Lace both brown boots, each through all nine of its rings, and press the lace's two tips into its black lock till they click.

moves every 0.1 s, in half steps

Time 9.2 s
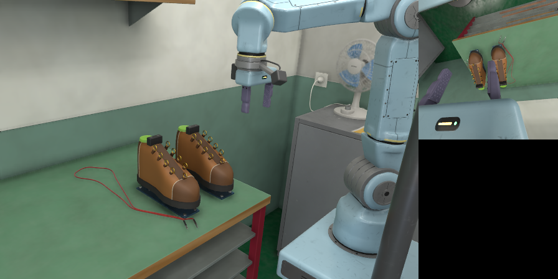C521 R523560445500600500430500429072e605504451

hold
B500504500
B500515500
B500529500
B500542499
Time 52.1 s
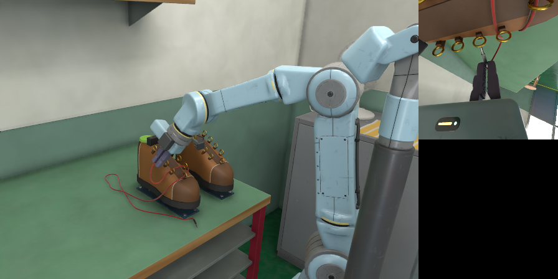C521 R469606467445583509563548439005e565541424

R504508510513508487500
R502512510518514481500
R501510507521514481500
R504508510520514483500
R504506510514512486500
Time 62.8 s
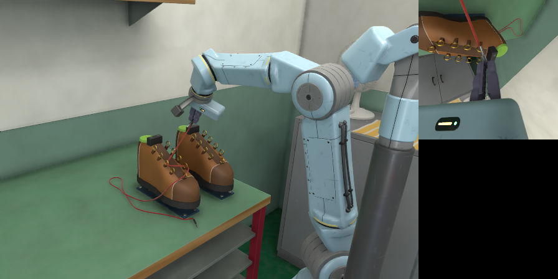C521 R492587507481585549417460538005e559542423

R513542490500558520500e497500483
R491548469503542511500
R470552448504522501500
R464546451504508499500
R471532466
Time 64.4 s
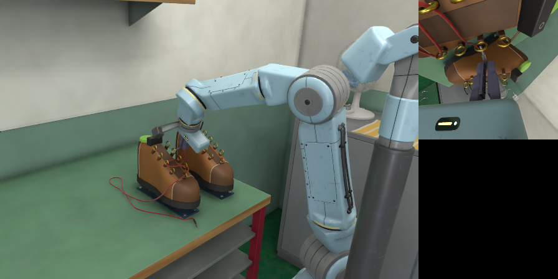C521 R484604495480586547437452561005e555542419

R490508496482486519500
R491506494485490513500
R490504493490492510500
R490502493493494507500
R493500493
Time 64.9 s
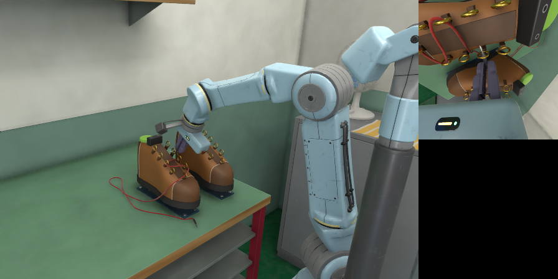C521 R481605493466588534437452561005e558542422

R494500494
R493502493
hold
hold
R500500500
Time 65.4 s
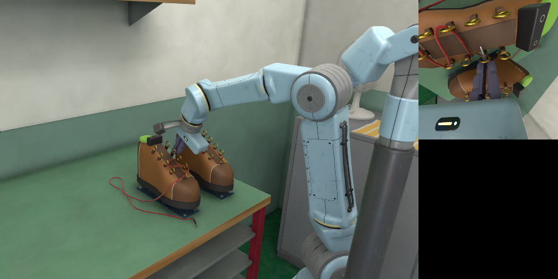C521 R480605492466588534437452561005e557542422

hold
R500500500500500500510
R500500500500500500506
R500500500500500500512
R503490497
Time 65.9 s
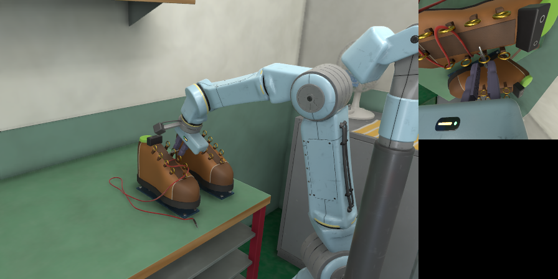C521 R480605492466588534437452561020e557542422

R506474491500500500509
R496474479503502497500
R474488466508506491500
R464512476511508489500
R473532499508508491500
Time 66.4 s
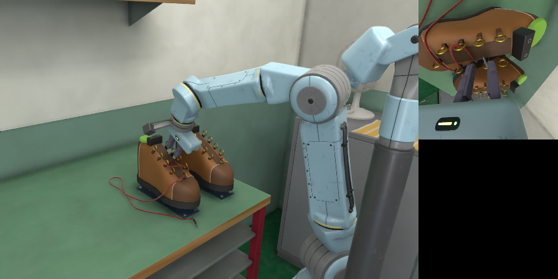C521 R475603487472587540437452561024e556542420

R487532510
R499516504
R504502499500498503500
hold
hold
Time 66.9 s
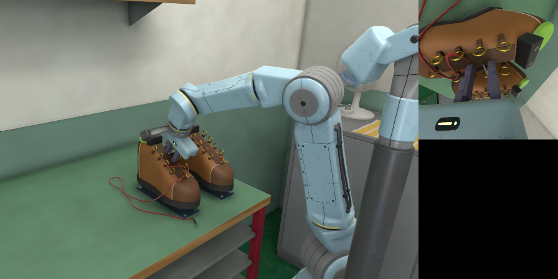C521 R475606488472587541437451561024e552543419

R503500497499500499476
hold
hold
hold
hold
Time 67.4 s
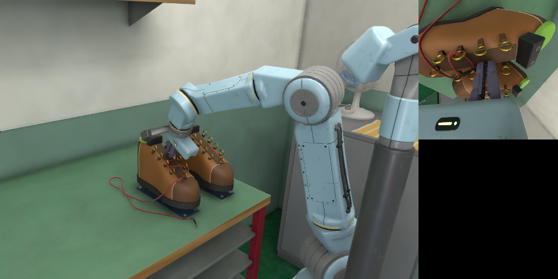C521 R475606487473587541437452561005e552543419

hold
hold
hold
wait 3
R496498496494496506500
R491496489486490514500
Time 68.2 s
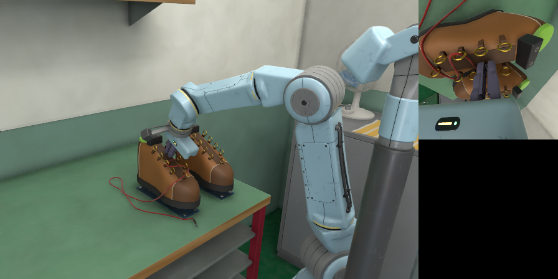C521 R474606487469588537437452561005e553543419

R490494485478482523500
R491490480471478527500
R491486480469478529500
R493482479475480526500
R497474483485488516500
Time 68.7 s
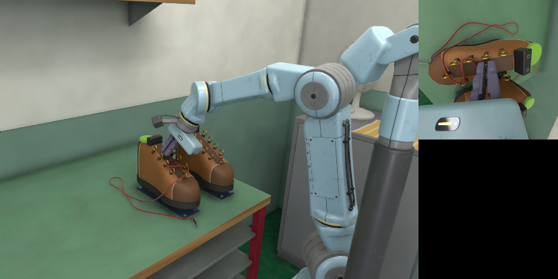C521 R472602481444583509437451561005e560542424

R503466491497490503500
R506466500514464486500
R509466506528436474500
R503472511535420470500
R494478511535416467500
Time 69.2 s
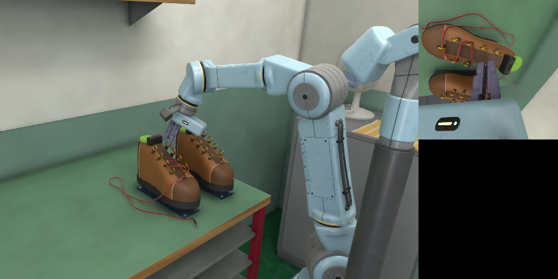C521 R473594482455589502413456521005e556542426

R489484511536414466500
R486486511538414467500
R485486513536414469500e449518506
R485488513535414470500e453516505
R483490511527412476500
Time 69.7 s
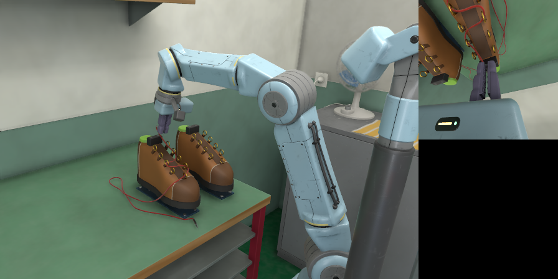C521 R469589485483598510428495431005e542547429

R483496514515412481500
R483502514506414486500
R482502513503414489500
R483502514500414489500
R483502511500416489500
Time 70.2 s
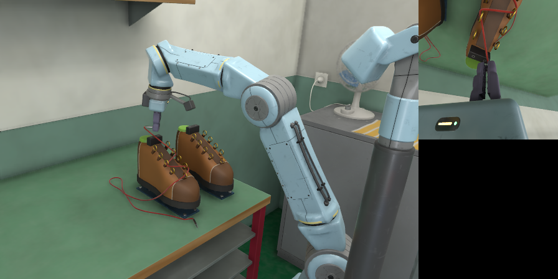C521 R465589489490599504501504400005e534552437

R483504514500412489500
R485504513501412487500
R486506514500416489500
R494514511500434492500
R506526511500456494500
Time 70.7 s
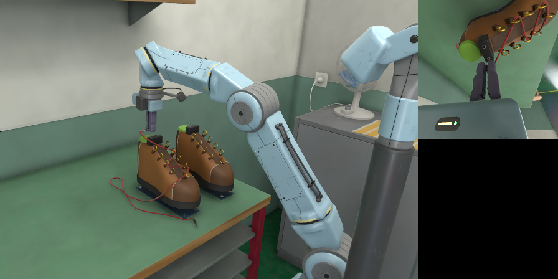C521 R462592493499600500567501426005e527558446

R510526507500478497500
R511522506
R509514503
hold
hold
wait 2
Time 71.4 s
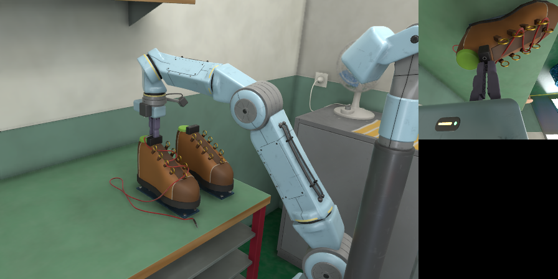C521 R464596494500600500572500430005e529557446

R500500500500500500510
R500500500500500500507
hold
hold
R497500497
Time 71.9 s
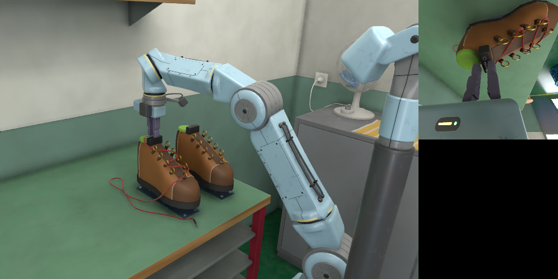C521 R464596494500600500572500430013e529557446

R494500492
R487500482
R479498473
R474500475
R483502489
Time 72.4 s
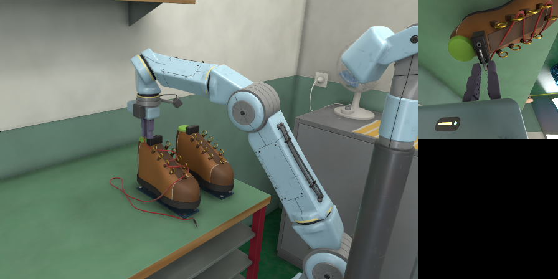C521 R460596489500600500572500430013e527558444

hold
R499500501
R499500501500500500487
hold
hold
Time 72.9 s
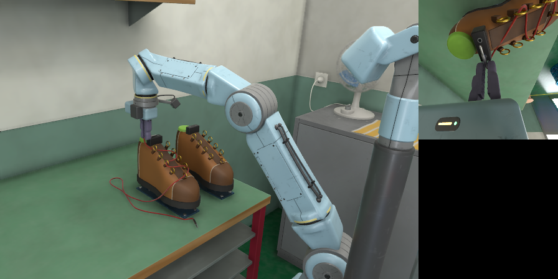C521 R459596489500600500572500430006e526558445

hold
hold
hold
hold
hold
R493486496497500503500
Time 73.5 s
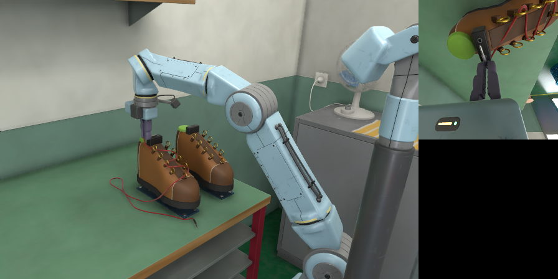C521 R458596489499600500571500430005e526558445

R480468489494498511500
R459446485499496524500
R445434479505496535500
R446446467510496541500
R460466455515496542500e549458447
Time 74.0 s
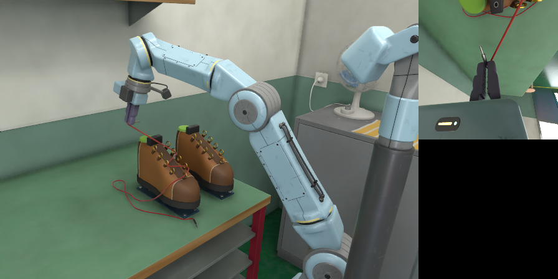C521 R448583484476597502572519433005e528557443

R481494445513496535500
R499516438510496530500
R512530442509498525500
R524538456506498523500
R538546478503496520500
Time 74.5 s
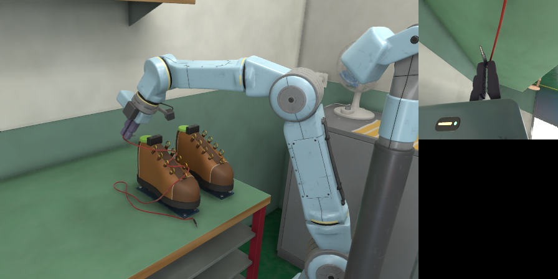C521 R449589468448585509564546438005e547545429

R551548514499496513500
R555550535496498507500
R538536535497498503500
R523524525
R509512511
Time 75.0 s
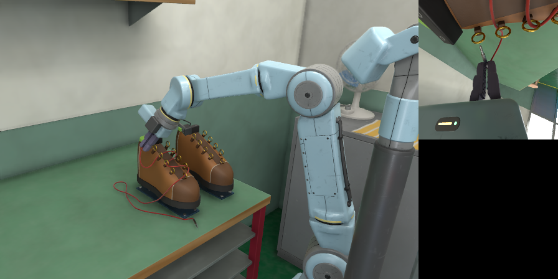C521 R459599475444583507563548439005e556543430

hold
R500498500
hold
hold
hold
R500502503501502499500
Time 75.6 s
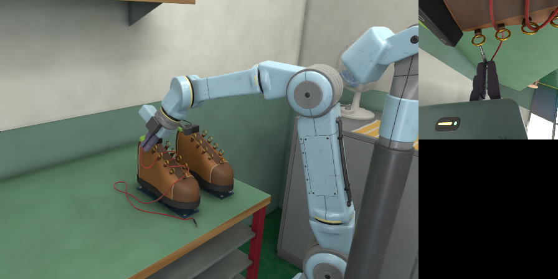C521 R459599476444583507563548439005e556543430

R504504507504504496500
R504506510507506493500
R504508510514510486500
R502510510520514483500
R502508510521514481500
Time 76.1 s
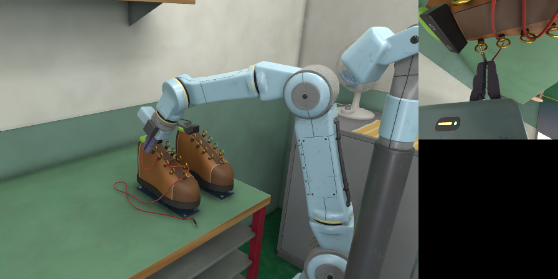C521 R460601478455587522563548439005e554543428

R503508511518514484500
R506506511514510486500
R506502508510506490500
R506502508506504494500
R507502507
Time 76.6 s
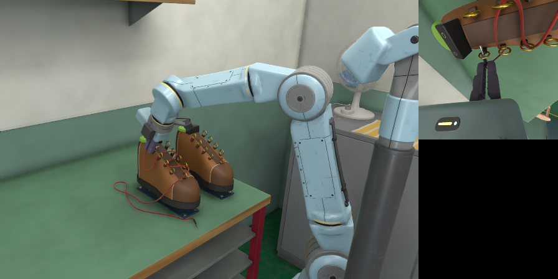C521 R462602481466588534563548439005e551544427

R507502507
R506500506
R503500503
hold
hold
R500500500500500500510
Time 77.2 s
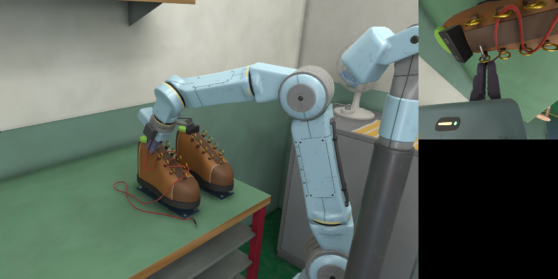C521 R463602482466588533563548439005e551544427

R501500499500500500506
hold
hold
R504494499500500500509
R513480493
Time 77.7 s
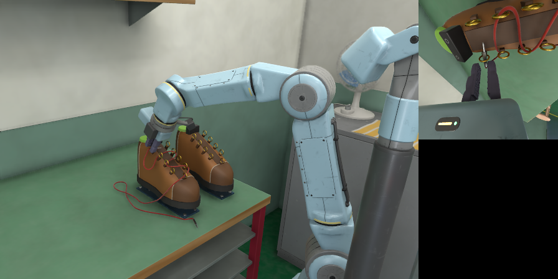C521 R464601481466588533563548439018e552544427

R527480496497498503512
R543498508492494509500
R541518521489494511500
R513534521492494509500
R493534516494496506500
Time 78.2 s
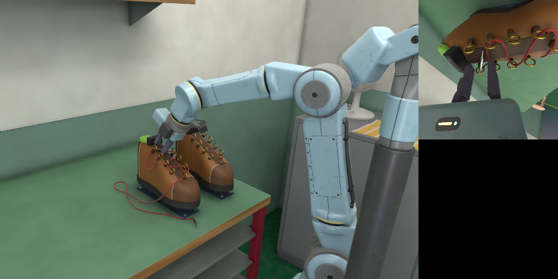C521 R470604484458587526563548439026e559542427

R493520507
R494500506500500500500
R486488511503500497500
R483486514503502497500
hold
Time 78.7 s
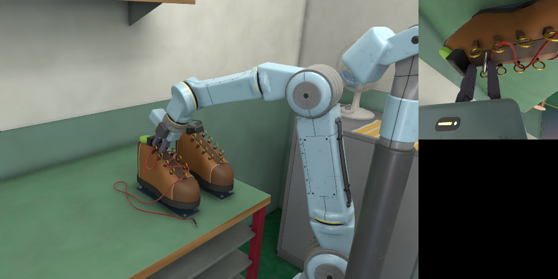C521 R468604486460588526563547438021e556543429

R492492509501500501479
hold
R493494507
hold
hold
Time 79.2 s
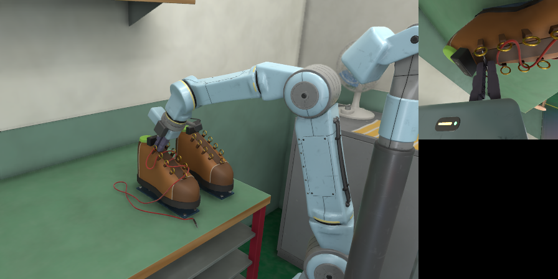C521 R467603487459587526563548438005e555543429

hold
hold
hold
R501498499513508487500
R504496499527518476500
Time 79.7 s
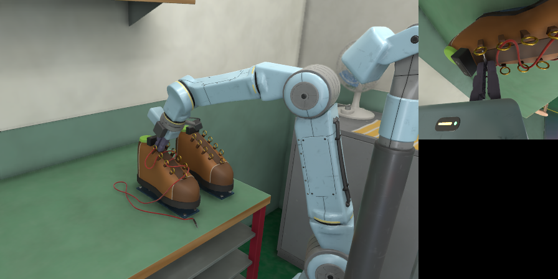C521 R468603487466588533563548439005e554543429

R503492497532522470500
R504492501532524470500
R503494500534524469500
R506492500532524470500
R509488503529522473500
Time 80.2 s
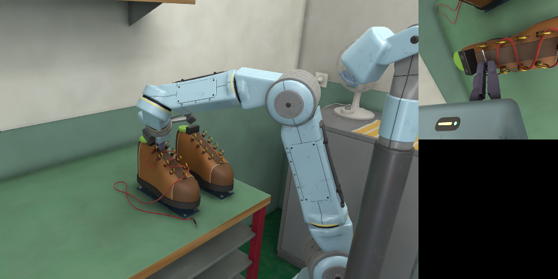C521 R469601487500578562563549439005e544546424

R508482500518514481500
R507474499
R501468501480498495500
R490470507452494492500
R482474510441492492500
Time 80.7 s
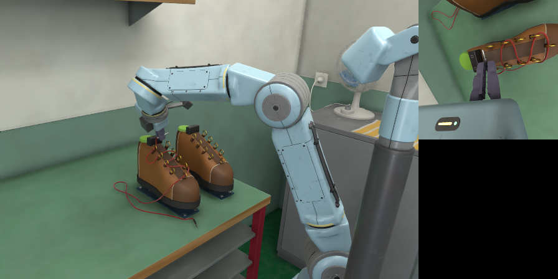C521 R469593488509587548566531432005e539548426

R468480507445490493500
R456488507453492493500
R453496507460494495500
R470508507470496496500
R489522509480496497500
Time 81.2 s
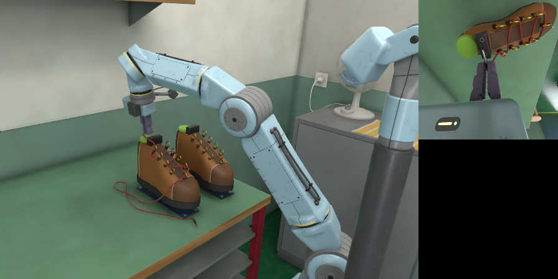C521 R460592489511598515571503430005e522559440

R501524507
R507518504
R506508500
hold
hold
hold
